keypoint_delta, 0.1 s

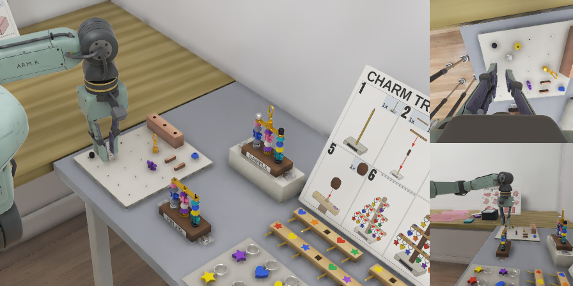R -200 872 1122, 0 100 -1, 84 0 54, 17. Base. Camera 935, 2 61 79, 100 -2 0

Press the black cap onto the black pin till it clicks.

R472512525500499502501499500 B500500500
